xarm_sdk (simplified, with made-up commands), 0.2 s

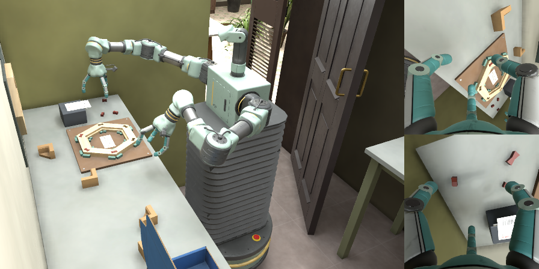R 542 -512 95, 2 1 -100, 70 72 3, 134, tips 0 -75 147, 65 37 147, -65 37 147. L 487 96 120, 57 -15 -81, 82 5 57, 83, tips 0 49 146, 43 -25 146, -43 -25 147. Base. Camera 900 1310 1013, -40 -74 -55, -89 45 5
right.set_servo_cartesian([542.3, -511.6, 95.3, 178.5, 0.4, 135.7])
right.set_gripper_position(800)
right.move_thumb(0.0, -75.2, 146.6)
right.move_index(64.6, 37.3, 146.9)
right.move_middle(-64.8, 37.4, 146.9)
left.set_servo_cartesian([486.8, 95.7, 119.7, 144.7, 9.0, 87.4])
left.set_gripper_position(496)
left.move_thumb(0.0, 49.2, 146.3)
left.move_index(42.9, -24.5, 146.5)
left.move_middle(-42.9, -24.9, 146.6)
base.move(0.0, 0.0, 0.0)

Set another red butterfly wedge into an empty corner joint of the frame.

right.set_servo_cartesian([548.2, -503.3, 86.6, 175.6, 0.2, 140.7])
right.set_gripper_position(801)
right.move_thumb(0.0, -75.1, 146.7)
right.move_index(65.4, 37.3, 146.8)
right.move_middle(-65.2, 37.6, 146.8)
left.set_servo_cartesian([487.0, 95.6, 119.6, 144.6, 9.0, 87.4])
left.set_gripper_position(493)
left.move_thumb(0.0, 49.6, 146.0)
left.move_index(43.0, -24.6, 146.5)
left.move_middle(-42.7, -24.7, 146.6)
